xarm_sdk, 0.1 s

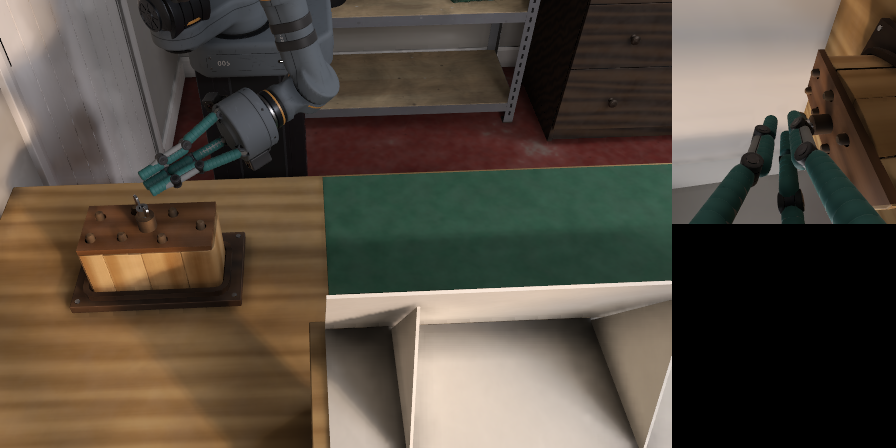R 587 -91 1039, 56 -82 -16, -62 -27 -74, 16. Base. Camera 1332 154 1718, -69 3 -73, 4 100 -1
arm.set_servo_cartesian([586.8, -90.7, 1039.0, -102.5, -40.8, -137.5])
arm.set_gripper_position(105)
base.move(0.0, 0.0, 0.0)

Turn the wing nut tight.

arm.set_servo_cartesian([590.8, -89.8, 1041.0, -119.0, -37.1, -127.1])
base.move(0.0, -0.1, 0.0)
